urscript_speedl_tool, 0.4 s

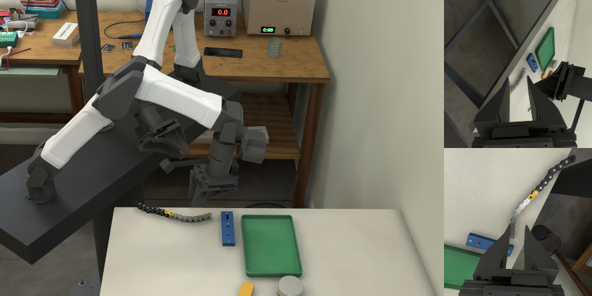R -29 927 1008, -15 99 2, -32 -7 94, 24. L -60 903 1163, 56 64 -53, 60 -75 -27, 30. Camera 1000, 3 60 80, 100 -5 0

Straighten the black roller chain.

speedl(in_tool([0.138, 0.097, 0.031, -0.21, 0.18, 1.12]), a=5) # right
rq_move(174) # right
speedl(in_tool([0.000, 0.000, 0.000, 0.00, 0.00, 0.00]), a=5) # left
rq_move(153) # left
